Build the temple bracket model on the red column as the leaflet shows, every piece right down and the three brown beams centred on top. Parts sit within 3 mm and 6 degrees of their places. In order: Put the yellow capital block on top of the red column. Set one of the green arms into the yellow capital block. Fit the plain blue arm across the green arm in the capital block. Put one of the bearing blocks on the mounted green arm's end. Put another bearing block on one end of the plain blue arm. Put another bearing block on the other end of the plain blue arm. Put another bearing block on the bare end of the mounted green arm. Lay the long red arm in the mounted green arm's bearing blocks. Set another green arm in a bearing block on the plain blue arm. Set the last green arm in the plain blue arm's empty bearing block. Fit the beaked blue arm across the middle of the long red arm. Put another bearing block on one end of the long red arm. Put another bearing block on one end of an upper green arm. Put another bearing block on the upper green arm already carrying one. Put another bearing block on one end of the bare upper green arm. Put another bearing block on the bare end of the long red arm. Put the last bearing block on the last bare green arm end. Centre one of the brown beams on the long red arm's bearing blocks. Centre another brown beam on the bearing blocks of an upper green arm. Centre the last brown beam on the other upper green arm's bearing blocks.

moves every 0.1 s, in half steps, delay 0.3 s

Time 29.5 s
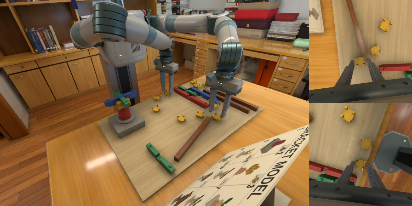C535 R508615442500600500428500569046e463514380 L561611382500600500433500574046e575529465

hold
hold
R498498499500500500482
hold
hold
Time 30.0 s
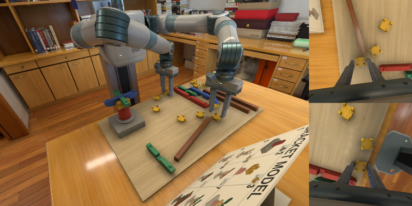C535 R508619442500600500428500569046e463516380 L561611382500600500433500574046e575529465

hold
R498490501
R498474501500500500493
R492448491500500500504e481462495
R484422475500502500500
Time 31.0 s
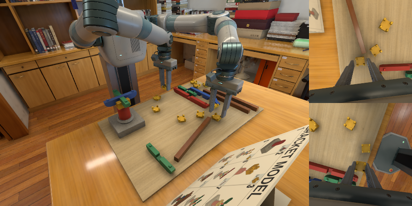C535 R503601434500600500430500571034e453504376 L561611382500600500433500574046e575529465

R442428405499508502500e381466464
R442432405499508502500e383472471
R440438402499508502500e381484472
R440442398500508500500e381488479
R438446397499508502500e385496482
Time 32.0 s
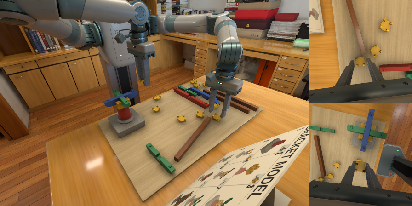C535 R479574391500600501437500578034e400494363 L561611381500600500433500574046e575529465

R444494405498506499500e434518500
R458512430e455522498
R475526457498504501500e478520496
R490530483
R497524495
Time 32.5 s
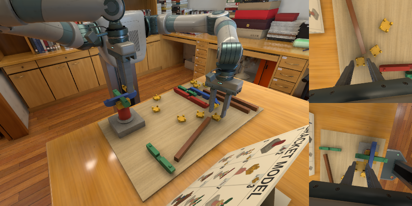C535 R467570369501600501442500581034e382498362 L561611381500600500433500574046e575529465

R499514502500500500500
hold
hold
hold
hold
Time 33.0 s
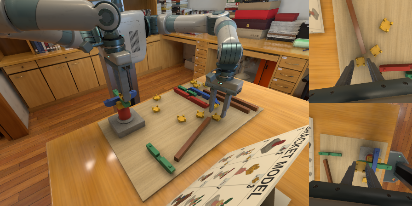C535 R465575367500600500443500582034e381501361 L561611381500600500433500574046e575529465

hold
R501498502
R503498505
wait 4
R499500502 L503502505
R498504501 L505508505500502500500
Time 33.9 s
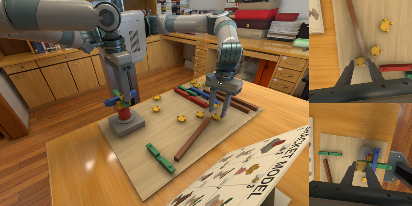C535 R466575367500600500443500582034e381501361 L561611381500600500433500574046e575529465

R498508501 L507518506
R499510504 L503526503
R501510504 L501530502
R501508504 L499530502
R499506502 L499524504
L499514502
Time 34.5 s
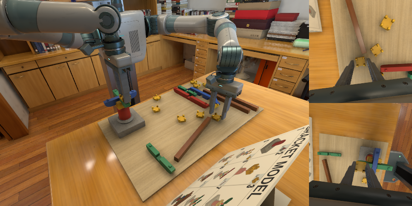C535 R466577367500600500443500582034e381502361 L562615382500600500433500574046e575532465

R499500504
hold
hold
R501498502
hold
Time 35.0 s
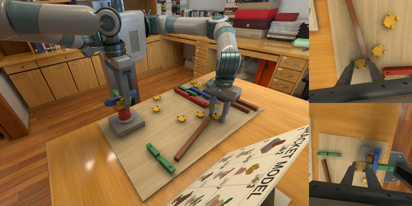C535 R465578367500600500442500582034e381502361 L562619382500600500433500574046e575534465

hold
hold
L501498504
hold
hold
L501498502
R499498502
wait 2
R499498502500500500510 L499498504500500500482
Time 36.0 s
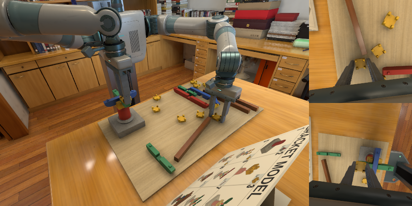C535 R466579367500600500442500582034e381502361 L562619382500600500433500574046e575534465

hold
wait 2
R501492502 L499488502
R501482504 L499470502500500500493
R498468501 L487446502500502500504
R492458500 L465420505e495456496
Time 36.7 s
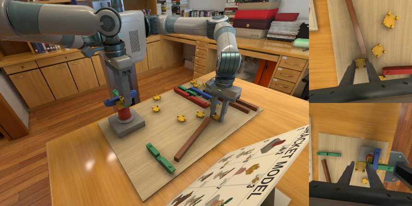C535 R466578367500600500443500582044e381502361 L562619382500600500433500574034e575534465

R477456493498502499500 L438406505e490446493
R456460486498506499500 L415404507500504500500e483442487
R436470478500508500500 L398414508e476448481
R419480471500508500500 L387422510502506501500e470454475
R412492467500508500506 L383430508e465458471
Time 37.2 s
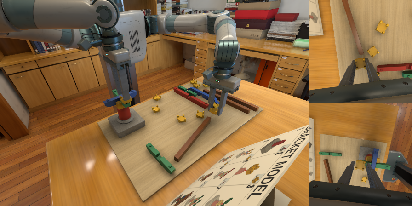C535 R463571366500600500443500582044e377500362 L556605382500600500434500575034e575524465

R408502466500510500500 L379434509499504502500e461460468
R408508466499510502500 L377440509499504502500e456464465
R407514467499510502500 L376442511499506502500e452464464
R410518466499510502500 L376448511e445466459
R412522467500510500500 L374450510502504501500
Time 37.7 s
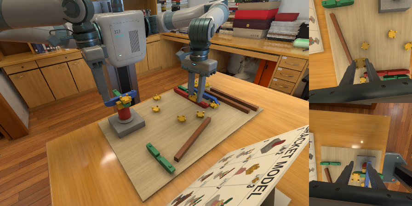C535 R445569359501600500449500586050e358504366 L530589383501600500436501577034e567514459

R412526467499510502496 L372454512502504501500
R413532469499508502500 L370456511500506500500
R423538472499508502500 L370460511
R436540478499510502500e456530523 L370464511499504502500e421476457
R452538484 L374472510499504502500e418476460
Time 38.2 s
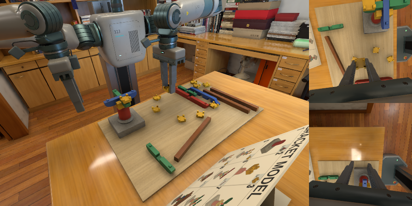C535 R424575350501600500456500590046e342514372 L499577385501600500439500580034e554506450

R474530490498506499500 L383482510499504502500
R488520497498504499500 L409496507
R496510501 L440510506499502502500
R499502502 L472520504
L491520504
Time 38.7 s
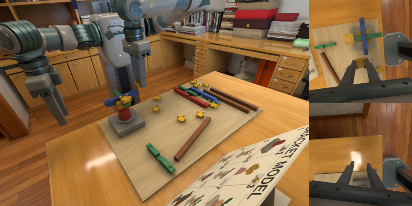C535 R414583346501600500461500592046e334519376 L473572386501600500442501581034e538501442

L499514504
hold
hold
hold
hold
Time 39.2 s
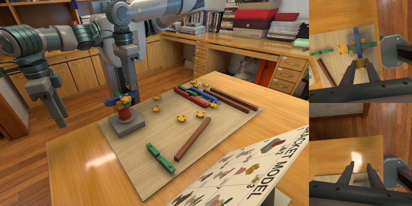C535 R414584345500600500461500592046e334519376 L469575386500600500442500582034e536503440

L501502502
L501504504
L501508504
L501510504
L501512502
L499510502
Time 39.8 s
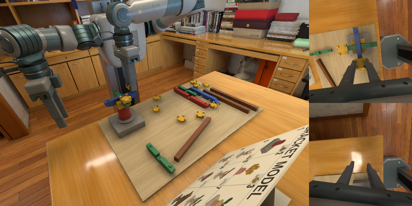C535 R414584345500600500461500592046e334519376 L469576386500600500442500582034e536504440

L499506502
hold
L499500502
hold
hold
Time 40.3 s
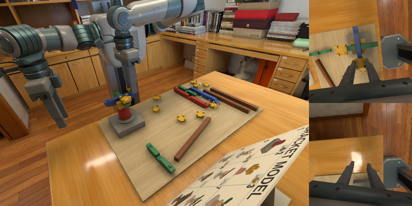C535 R414584345500600500461500592046e334519376 L469579386500600500442500582034e536505440

L499498504500500500510
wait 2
L501498502
R501490504 L501490502
R503476505 L501474502
R517458515 L507458510
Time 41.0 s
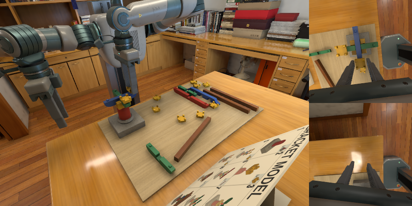C535 R414584345500600500461500592046e334519376 L469579386500600500442500582044e536505439

R537442529 L520450524e518470518
R562438545 L543452546500498500500e543466533
R581444558 L568462567500496500500e569468549
R592454565 L584476584500494500500
R596464571e579446470 L590488592500494500500
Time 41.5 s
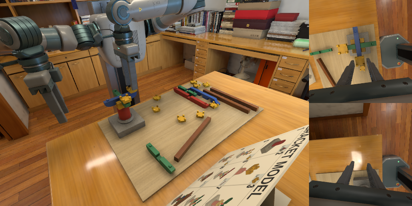C535 R419575349500600500461501592046e338515374 L472571389500600500442500582044e539500443

R596472573502500501500e585444472 L592498595502494501500
R598476573 L592506595502494499500
R598482572 L592510595502494499506
R600488572 L591514597502494499500
R600492574e605460480 L592518595502494501500e586514593
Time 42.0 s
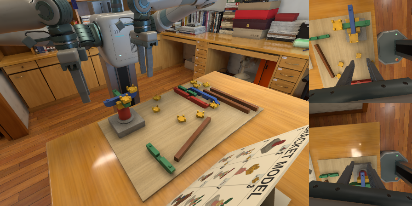C535 R437568363500600499461500592046e355503368 L489568407500600499439500579044e560497459

R602496575e610460485 L592522595502494501500
R600500574e613466489 L592524595502494501500
R600504574e617472492 L590526594502494501500
R600512572e619478496 L588528594501494498500
R598518572e622482501 L588532592501494498500
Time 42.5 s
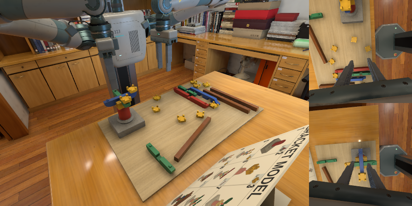C535 R459566378499600500461500592046e379493364 L509572427500600499435500576050e579500480

R596530571 L588536592501494498496
R593540568 L587538589502494501500
R581558560 L585544589502494501500
R564574547 L584548586502494499500
R541590530e568542494 L580554585501494498500
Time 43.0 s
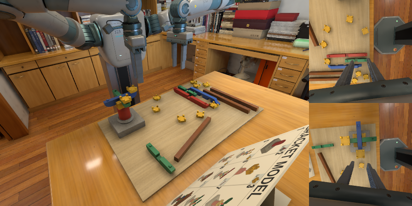C535 R483571396499600500461500592046e406490365 L531580449500600499432500573046e593508507

R518604516e547554488 L577560580501494498500
R505614505e533562485 L569572573501494498500
R498616501 L559586563
R498604501 L543588546
R498584501 L523582527e501540534
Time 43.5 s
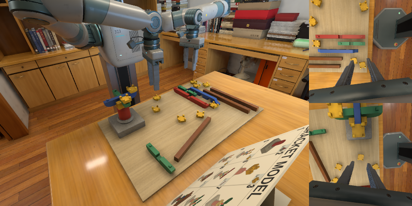C535 R492589402499600500461500592046e421499364 L547592466499600499429500570046e599520536

R498560499 L509562511
R496536499 L499540504
R496520501 L498520501500498500500
L498508499
hold
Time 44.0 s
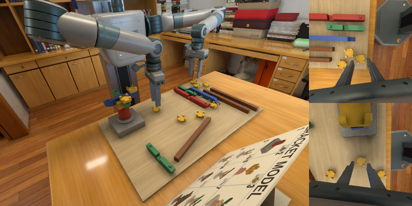C535 R493609402499600500461500592046e425510361 L554609474500600500428500569046e599529544

L498498499
R498498499
hold
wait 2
R496498499 L494498498
R494498498
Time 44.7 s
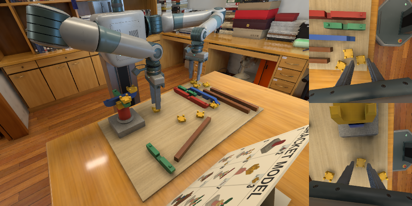C535 R492611402500600500461500592046e425511361 L554611474500600500427500569046e599530544

hold
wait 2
R498512501
R497526503
R495538503
R498538501
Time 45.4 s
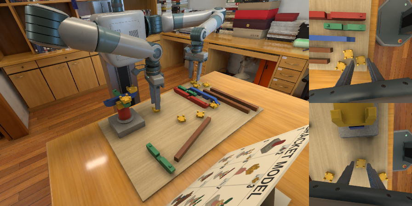C535 R492611402500600500461500592046e425511361 L554611473500600500427500569046e599530544

R498528501
R498518501
hold
hold
R498498499
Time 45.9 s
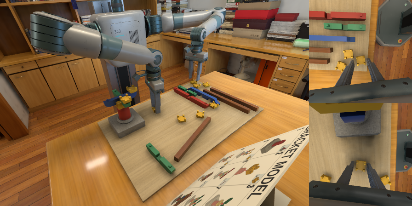C535 R492618402500600500461500592046e426516361 L554611473500600500427500569046e599530544

R498498499500500500482
hold
hold
hold
R498488501500500500493e499488502
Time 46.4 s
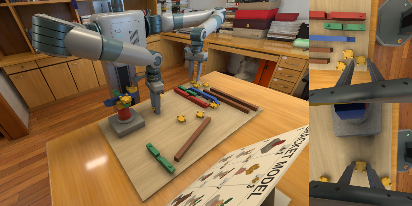C535 R492619402500600500461500592034e426517361 L554611473500600500427500569046e599530544

R498472501500500500504e497478503
R498444499e490458506
R496412499
R491386495500496500500
R485374494500494500500
R477370487500492500500
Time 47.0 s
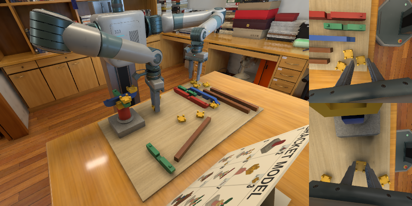C535 R492610402500600500461500592034e425510361 L554611473500600500427500569046e599530544

R468370481500490500500e438432512
R458374473500490500500
R445382466500490500500
R432394456501490502500
R420408446501490502500
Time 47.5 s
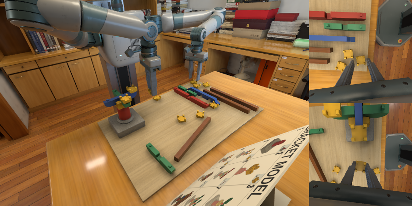C535 R487582399501600500456501590034e412495363 L554611473500600500427500569046e599530544

R408428436499490502500e386492505
R399448432500492500500e380506505
R392472428499492502500e378522505
R390494427499490502500e381540504
R395522429499490502500e393550505
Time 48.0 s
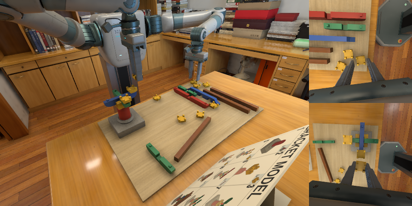C535 R472564388501600500449500586034e387490364 L554611473500600500427500569046e599530544

R407546438499492502500e407554505
R430558453499494502500
R460558474
R482544489
R494530498
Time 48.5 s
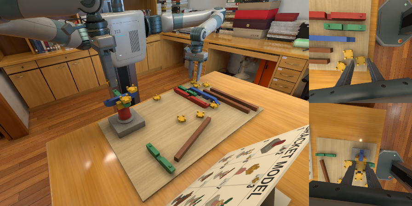C535 R450567372500600501444500583034e364501365 L554611473500600500427500569046e599530544

R499516502
hold
hold
hold
hold
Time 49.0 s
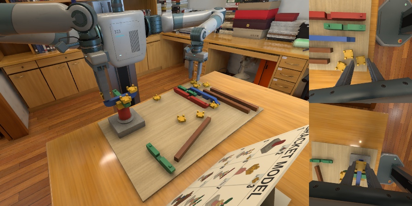C535 R447575370500600500443500582034e362505365 L554611473500600500427500569046e599530544

hold
hold
R499498504
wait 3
R499502502500498500500 L498512501
R498506501 L497524503
R498510501 L497536503
R498510501 L499536504
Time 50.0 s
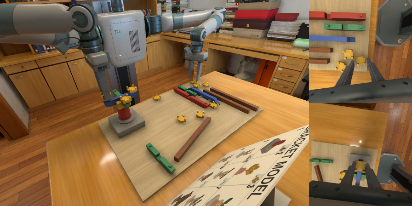C535 R447575370500600500443500582034e362505365 L554611473500600500427500569046e599530544

R499510502 L499528502
R499508502 L499516502
R499506502
hold
R499502502
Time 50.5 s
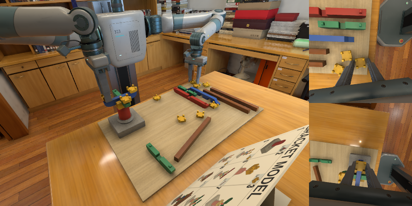C535 R447578370500600500442499582034e362506364 L553618474500600500427500569046e599534543

hold
hold
hold
L499500502
hold
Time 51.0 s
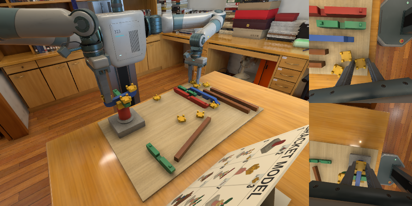C535 R446578370499600500442500582034e362506364 L554619474500600500427500569046e599534543

hold
R499500502501500498510 L499500502500500500482
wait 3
R499490502 L499488502500500500493
R499476502 L498472501500500500504
R496462499498498499500 L488446492
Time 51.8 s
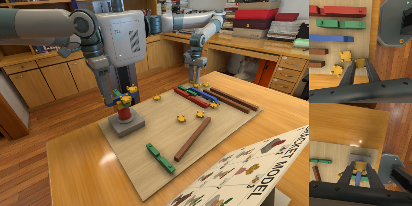C535 R447579370500600500442500582044e362506364 L554619474500600500427500569034e599534543

R493458496498494499500 L471420479e501456461
R484464491500486500500 L449408461501504498500e501444423
R477472487500478500500 L428408444e498442391
R470478481500470500500 L415420434502506501500e489442370
R469484479500464500500 L406430430501506502500
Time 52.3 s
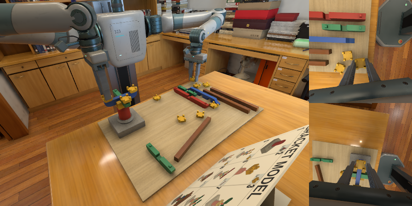C535 R446572370500600500439500580044e360504365 L550607470500600499427500569034e600527538

R467488478499460502500e475510507 L400438426499506502500
R467492478499458502500e475510507 L398442425500506500500
R467494478499458502500e475510507 L397448423500506500500
R467498478500456500500e475516507 L398452421499506502500
R467500478500458500495e475518507 L396456421499506502500
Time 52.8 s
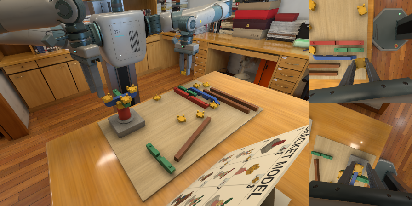C535 R440569365500600500422500563044e354506367 L532592456500600500430500572034e595515507

R467502478500458500500e473516509 L396458421498506501500
R467502478500458500500 L394462420498506501500
R467504478498458499500 L394464420498506501500
R469506479498458499491 L394468420498506501500
R469506479498458501500 L396468421499506502500
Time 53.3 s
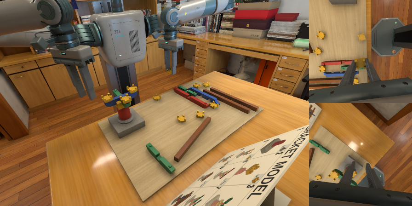C535 R433569360500600501406500534039e348510369 L509582438501600501434500575034e580505478

R469506479499458502500 L394470420498506501500e401480410
R468508481499458502500 L394472418498506501500e397482417
R470512481500456500500 L394474420498506499500e393484422
R470514481500456500500 L394478418498506499500e392496426
R470514481500458500500 L394480418498506501500e389500431
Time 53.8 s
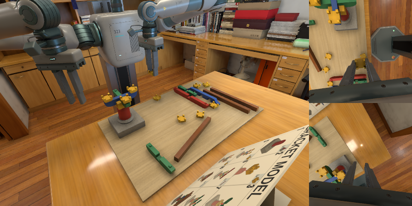C535 R425571354500600500400500499030e342514371 L484575417500600501437500578034e559500456

R472516482498458499500 L392484418498506501500e387504437
R472520482498458499500 L398488421498506501500e387508443
R473522484498458499500 L404496427e391512450
R477526485499460502500 L425506441e411516462
R480528488499462502500 L451518461498502501500
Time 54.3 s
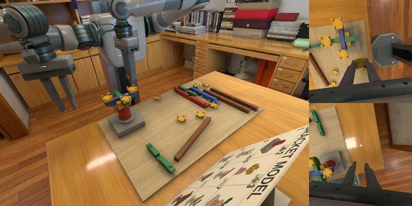C535 R418575349500600500406501466030e337518374 L460571398500600501441499581034e534499440

R486530492500470500500 L476522481
R491528495498478499500 L493520494
R494522498498488499500 L499514502
R498512501
R499504502500498500500
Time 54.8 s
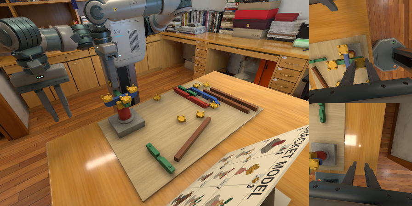C535 R414581346500600500417500444030e335521375 L449574390500600501442500582034e522503435

hold
hold
hold
hold
hold
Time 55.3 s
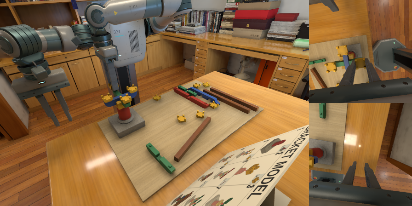C535 R414584345500600500420500441030e334522375 L449575390500600500442500582034e522503435

R501496502
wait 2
L505500505
L507502506
L505506505
L503510503
L501510502
L499510502
hold
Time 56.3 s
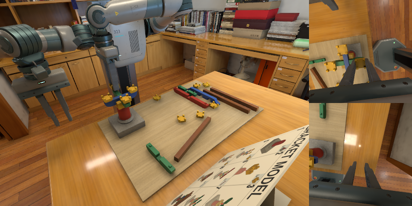C535 R414583345500600500419500441030e334522375 L450577390500600500442500582034e523504435

L501504502
hold
hold
hold
L499498502500500500510
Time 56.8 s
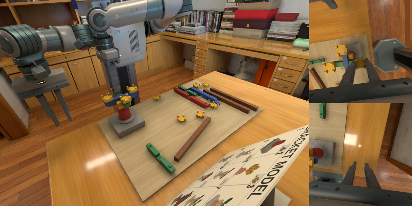C535 R414584345500600500419500441030e334522375 L450578390500600500442500582034e523505434

hold
R501494502 L499496504
R503482505 L501482504
R509464507 L505464505
R530444519 L517446515498504499500
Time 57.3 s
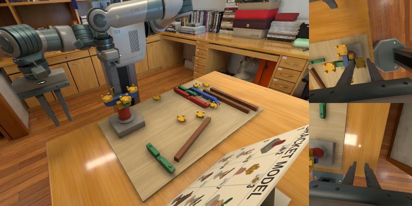C535 R414583345500600500419500441030e334522375 L450578390500600500442500582044e523505434

R557432535e544460477 L533436530498510499500
R584436549e563450468 L552436544498520499500
R600448559e579446464 L567442556500530500500
R609462564 L576452563502538501500
R612472565 L577460566502542501500e579486543
